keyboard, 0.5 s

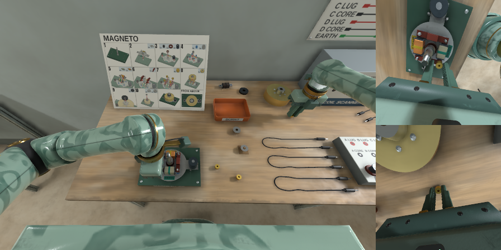R 463 518 422, 0 100 0, 100 0 -2, 15. L -90 470 165, 0 100 1, 0 1 -100, 23. Base. Head 0 55. Camera 538, 0 82 57, 100 0 0

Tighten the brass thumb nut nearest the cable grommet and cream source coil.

R> x15 L> d1 r2 q52
